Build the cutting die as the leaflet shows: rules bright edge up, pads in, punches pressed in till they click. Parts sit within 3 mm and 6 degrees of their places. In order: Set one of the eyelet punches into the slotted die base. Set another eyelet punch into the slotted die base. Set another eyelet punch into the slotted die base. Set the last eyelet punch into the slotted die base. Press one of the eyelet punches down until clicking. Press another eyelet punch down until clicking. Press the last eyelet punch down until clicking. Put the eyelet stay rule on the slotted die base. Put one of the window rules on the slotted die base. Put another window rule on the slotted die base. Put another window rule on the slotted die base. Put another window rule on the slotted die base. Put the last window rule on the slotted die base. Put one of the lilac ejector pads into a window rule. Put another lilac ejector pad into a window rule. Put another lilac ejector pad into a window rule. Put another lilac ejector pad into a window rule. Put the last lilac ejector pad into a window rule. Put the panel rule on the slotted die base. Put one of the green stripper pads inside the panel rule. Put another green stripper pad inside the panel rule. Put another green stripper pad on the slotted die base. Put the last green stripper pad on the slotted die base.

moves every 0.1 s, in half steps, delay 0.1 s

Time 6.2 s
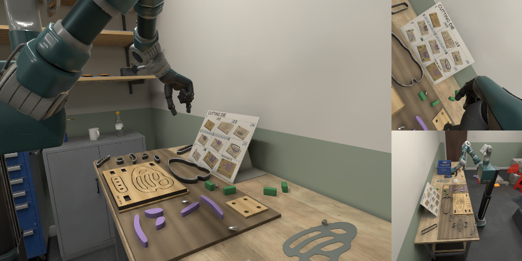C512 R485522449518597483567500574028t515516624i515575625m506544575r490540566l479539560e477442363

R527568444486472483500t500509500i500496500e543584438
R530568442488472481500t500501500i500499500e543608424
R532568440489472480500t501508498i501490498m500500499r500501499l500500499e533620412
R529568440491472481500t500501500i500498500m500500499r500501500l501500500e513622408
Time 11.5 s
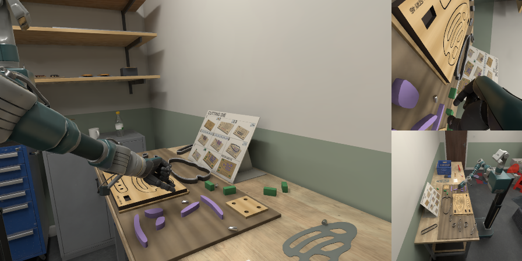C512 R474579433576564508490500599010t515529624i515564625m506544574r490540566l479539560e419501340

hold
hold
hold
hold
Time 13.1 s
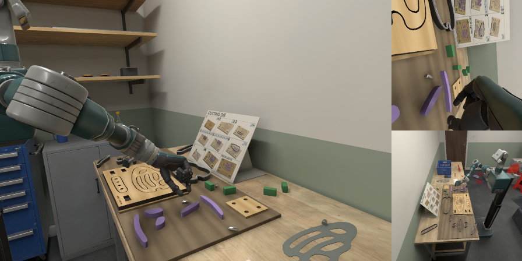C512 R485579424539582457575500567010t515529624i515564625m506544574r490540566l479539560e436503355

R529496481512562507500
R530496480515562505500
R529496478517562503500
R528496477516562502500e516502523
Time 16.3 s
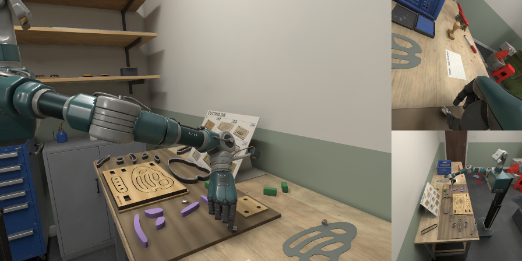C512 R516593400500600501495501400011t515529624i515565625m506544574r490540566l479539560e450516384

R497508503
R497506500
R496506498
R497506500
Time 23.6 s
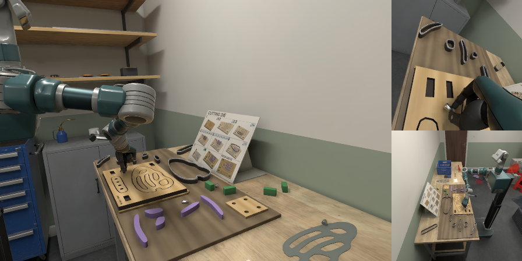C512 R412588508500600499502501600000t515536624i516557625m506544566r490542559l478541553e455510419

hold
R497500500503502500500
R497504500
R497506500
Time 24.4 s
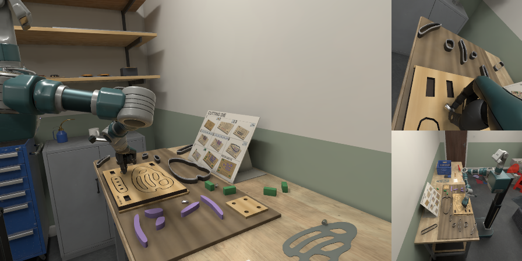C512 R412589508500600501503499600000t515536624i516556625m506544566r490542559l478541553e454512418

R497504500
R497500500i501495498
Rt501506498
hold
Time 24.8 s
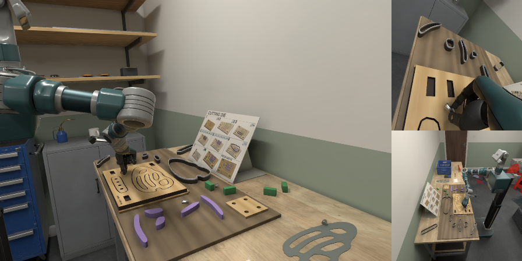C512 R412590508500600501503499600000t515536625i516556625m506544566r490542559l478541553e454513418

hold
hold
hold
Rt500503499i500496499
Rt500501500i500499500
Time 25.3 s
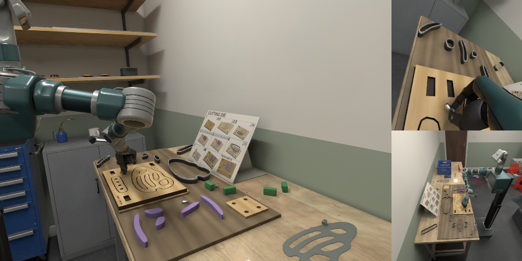C512 R412590508500600501503499600000t515536624i516557625m506544566r490542559l478541553e454513417

Rt500499500i500501500
Rt500499500i500501500
Rt500498500i500502500
Rt500497500i500503500
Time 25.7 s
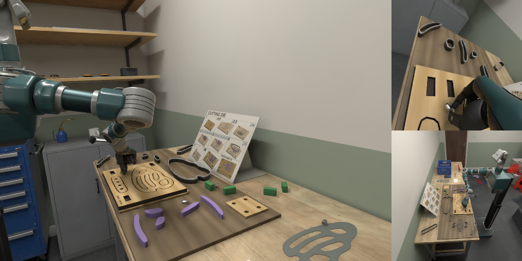C512 R412590508500600501503499600002t515534625i516558625m506544566r490542559l478541553e454513417

Rt500494500i499507500m500500502r500500502l500500501
Ri499505500m500501503r500498503l500499504
R497498503m500501504r500498504
Rt501499500i500501500m500500502l500500502
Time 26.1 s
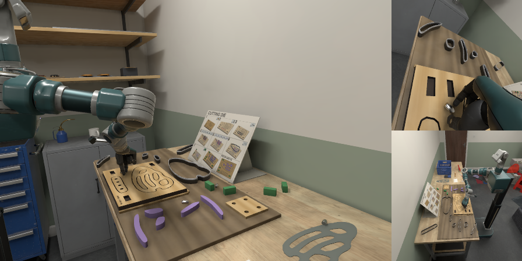C512 R412590508500600501503499600011t514529625i515564625m506545569r490540562l478540556e454513418

Rm500500502r500500502l500500502
R497500500m500500502r500500502
Rm500500502r500500502
Rm500500502
Rr500501501l501499501
hold
Rm500499501
R497494500500500497500
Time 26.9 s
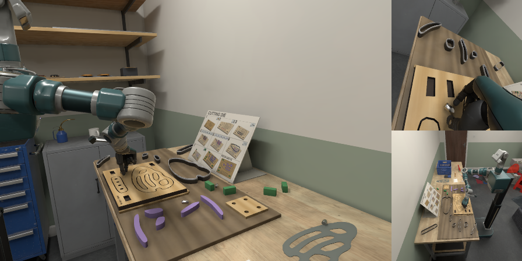C512 R412590508500600501503499600011t515528625i516565625m507544573r490540566l479539559e454513418

R496478501499500487500
R491468503499500473500
R486480502497500456500
R483496502496500443500
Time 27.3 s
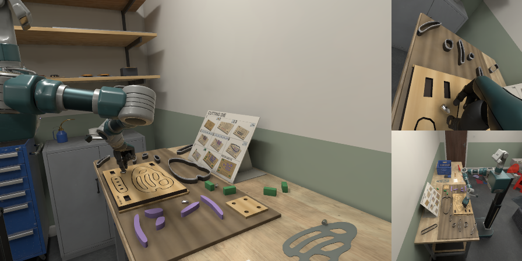C512 R411585507518598500503499600011t515528625i516565625m507543574r490540566l479539559e454512423

R483502502498500436500e476514594
R483502502496500435500e467534591
R486504502496500438500e460562571
R486506500496500443500e457574551
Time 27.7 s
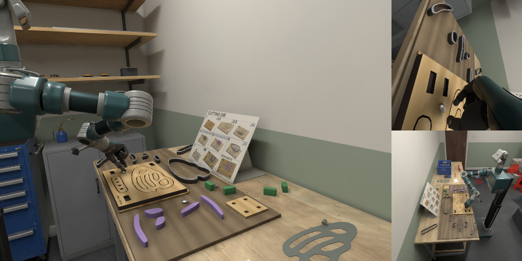C512 R410585508559581499503499600011t515528625i516565625m507543574r490540566l479539559e447519440

R490504498497500456500e464562534
R492502500498500469500e474546519
hold
hold
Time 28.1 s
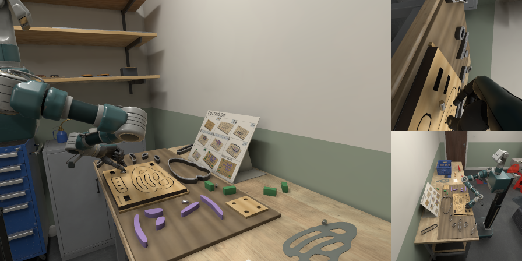C512 R410585508576565498503499600011t515528625i516565625m507543574r490540566l479539559e442529445

hold
R497476500e502508487
R497452500e503508483
R497462500
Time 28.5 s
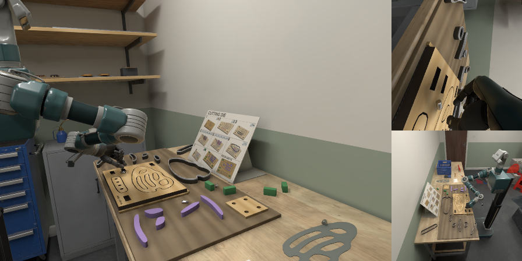C512 R410580508576565498503499600011t515528625i516565625m507543574r490540566l479539559e442530443

R497486500
hold
hold
B500504500
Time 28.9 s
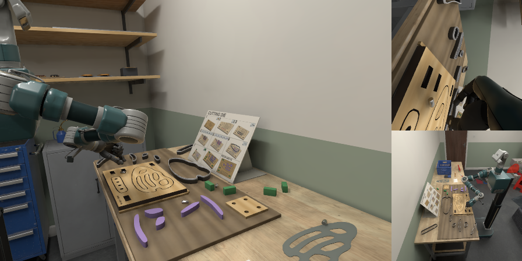C512 R410578508576565498503499600011t515528625i516565625m507543574r490540566l479539559e443530443

B500514500
B500528500
R493500507499500499500 B500542501
B499551501
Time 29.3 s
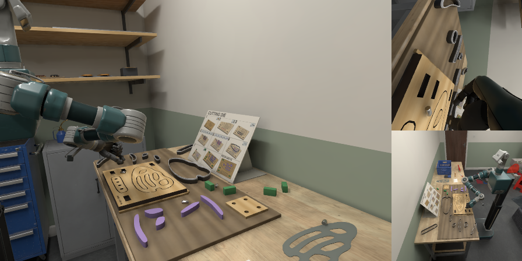C512 R405578516576565498503499600011t515528625i516565625m507543574r490540566l479539559e437530453

R496500504 B499554501
B500552501
B500545501
B500533501
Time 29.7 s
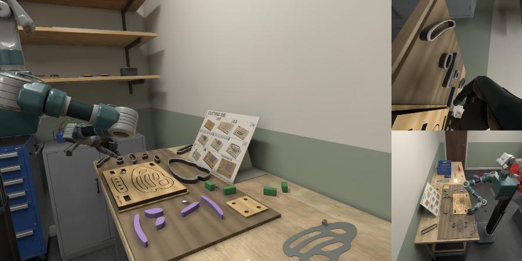C512 R395578535577564498502500600011t515528625i516565625m507543574r490540566l479539559e429530468

B500518500
hold
hold
hold
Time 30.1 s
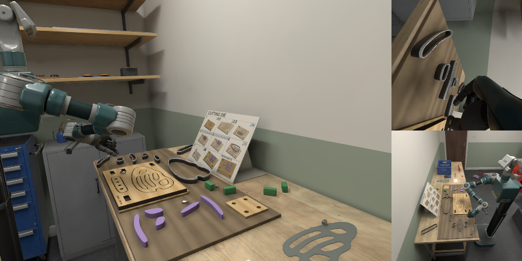C512 R392578540577564498502500600011t515528625i516565625m507543574r490540566l479539559e425530476

hold
hold
hold
hold
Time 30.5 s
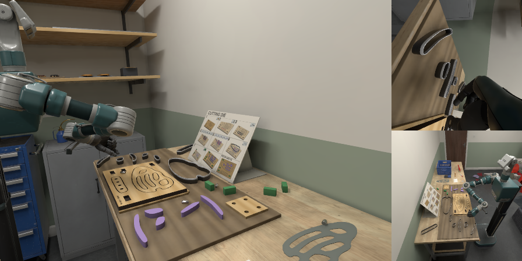C512 R392578540577564498502500600011t515528625i516565625m507543574r490540566l479539559e425530476

hold
R502500496500516500500
R503500494500530500500
R500500494500530500500
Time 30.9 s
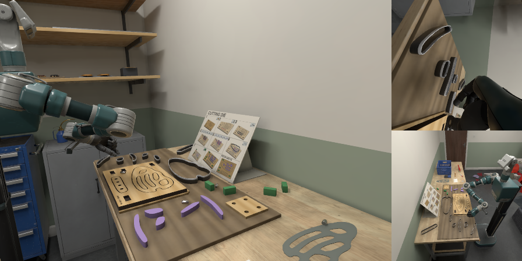C512 R393578539576565490513500599011t515528625i516565625m507543574r490540566l479539559e423533477

R499498496500522500500
R502498496499518499500
R494500503500514500500e496464539
R496500501501514501500e499376589
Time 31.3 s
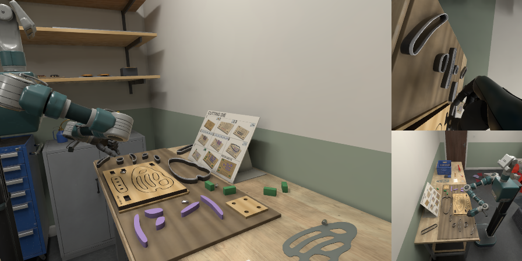C512 R393578538573565480527500596011t515528625i516565625m507543574r490540566l479539559e420533482

R506496497501520499500e496374583
R510496493500524497500e490438545
R509498489500538500500e479450545
R513498485500554500500e466430560
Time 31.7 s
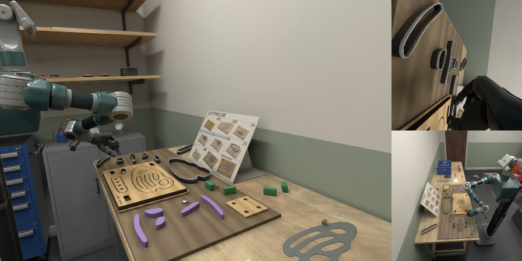C512 R395579536569565466545499589011t515528625i516565625m507543574r490540566l479539559e418514496

R515496486500564500500e461434555
R513498485500568500500e472450537
R515498483500568500500e481466523
R516498482500566500500e485478514
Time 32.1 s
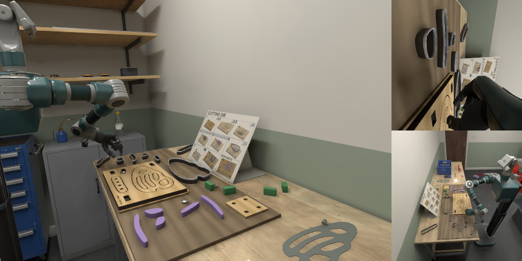C512 R397578532545564438581499559011t515528625i516565625m507543574r490540566l479539559e411503505

R518498481500566500500e496486504
R518500478500566500500e501486499
R519502477501566501500e507494496
R521498478500566500500e510492490
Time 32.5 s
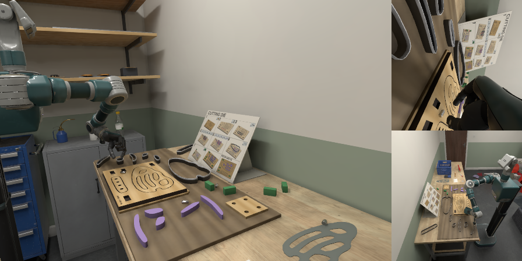C512 R400578527511565424599499513011t515528625i516565625m507543574r490540566l479539559e411500505

R519498477500566500500e513496488
R519498477500566500500e519498479
R518502472501566501500e526504473
R519500471500566500500e528506471
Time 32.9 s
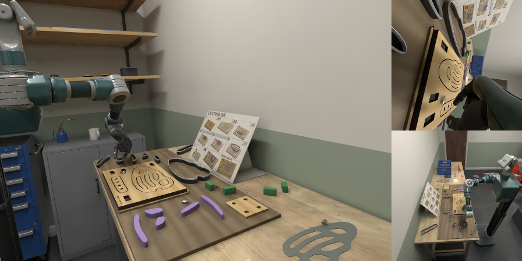C512 R403578522473565429594500465011t515528625i516565625m507543574r490540566l479539559e415500501

R519498471500564500500e532510464
R518498472500564500500e535510456
R517500471500566500500
R515500469500566500500
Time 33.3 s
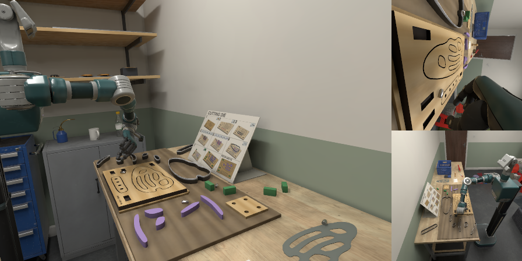C512 R406578517443565449566500425011t515528625i516565625m507543574r490540566l479539559e423502492

R515500469501566501500
R514500468501566501500
R514500468500566500500
R512498469500564500500
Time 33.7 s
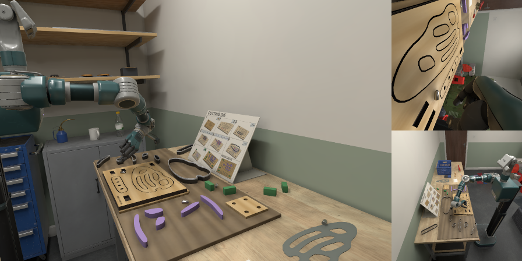C512 R409578512426565483523500403011t515528625i516565625m507543574r490540566l479539559e432504475

R511502471500562500500e528500419
R508510473500556500500e521502423
R505526482500538500500e511518454
R500542492500520500500e502530484
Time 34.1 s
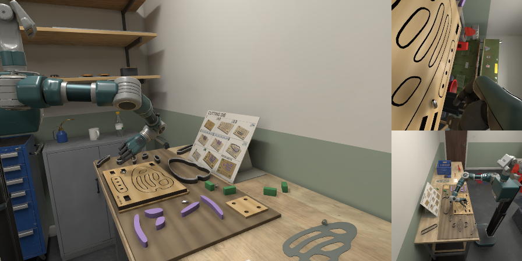C512 R411580508425565511486500401011t515528625i516565625m507543574r490540566l479539559e436504462

R497534500500508500500e497524497
R496514501e498512504
R497502500
hold
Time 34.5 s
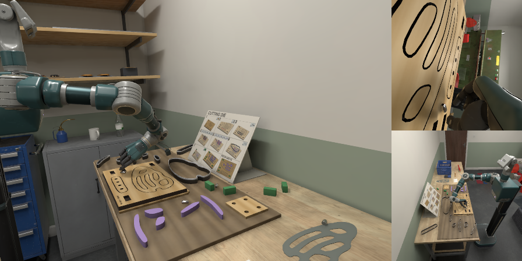C512 R411586508425564515481500402011t515528625i516565625m507543574r490540566l479539559e436508460

hold
hold
R497502500
R497506500499500501500
R497510500
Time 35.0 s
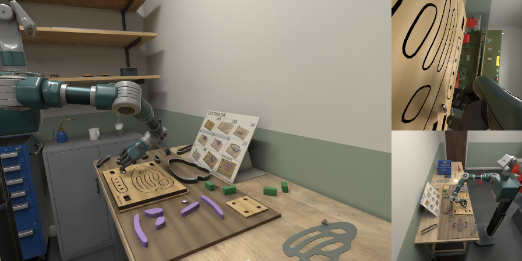C512 R412586507425564515481500402011t515528625i516565625m507543574r490540566l479539559e436508460

R499510501501500501500
R499510501
R497510500
R497512500
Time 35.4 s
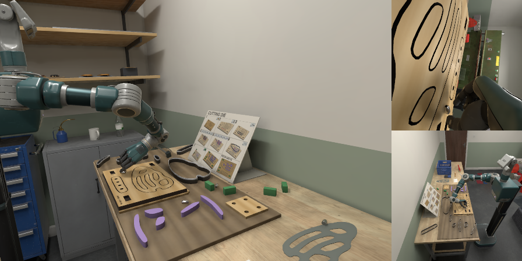C512 R412588507424563515481500402011t515528625i516565625m507543574r490540566l479539559e436510460

R497510500
R496508501
R496508501
R497508500
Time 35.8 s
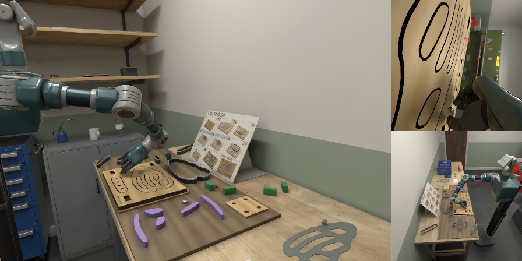C512 R412590507424564515481500402011t515528625i516565625m507543574r490540566l479539559e435511461

R497506500
R497498500
Rt501501500
hold
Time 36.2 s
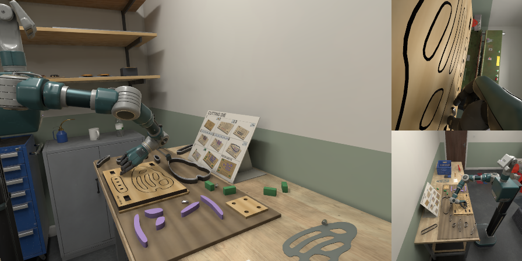C512 R412591507424563515481500402011t515528625i515564625m507543574r490540566l479539559e435512461

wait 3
Rt500504500i500497500
Rt500506500i500496500
Ri500495500
Rt500505500i500495500
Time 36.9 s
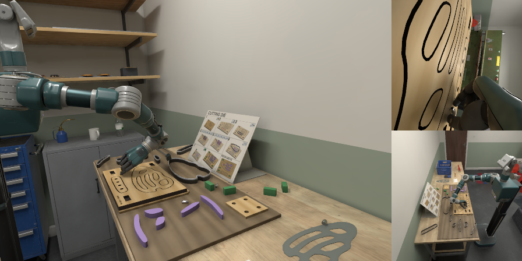C512 R412591507424564515481500402004t515533625i516561625m507543574r490540566l479539559e435511461

Rt500505500i501495500
Rt500502500i500499500
Rt501505498i501495498
Rt501509496i501491496m500500497r500500497l500500498
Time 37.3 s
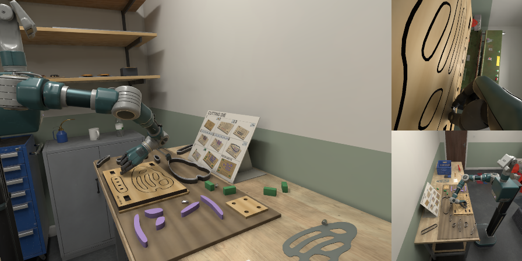C512 R412591507424564515481500402001t515535625i516559626m507543574r490540566l479539559e435511461

Rt501511496i502488496l501500497
Rm500500497r500500497
Rm500500497r500500497l501501498
Rm500500497l500500498
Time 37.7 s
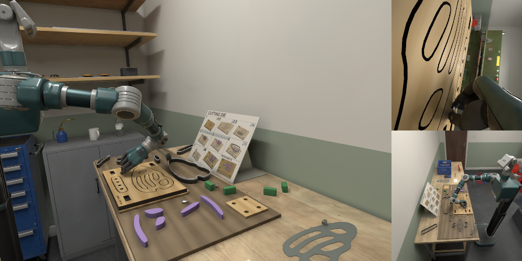C512 R412591507424564515480500402000t515536624i516558625m507544571r490540563l479539557e435511461

Rm500500497r500500497l500500498
hold
Rm500500497r500501497l500501498
hold
